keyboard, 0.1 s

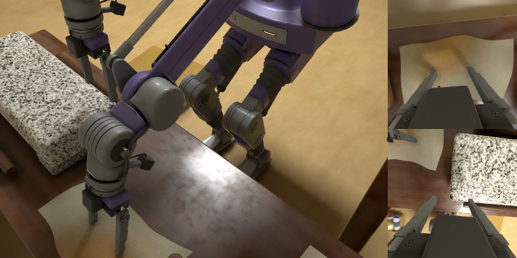R -204 483 610, 0 100 0, -71 0 70, 80. L -174 642 345, -16 98 -16, -71 0 70, 80. Camera 657, 0 71 70, 100 0 0

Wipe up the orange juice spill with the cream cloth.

L> d6 w9
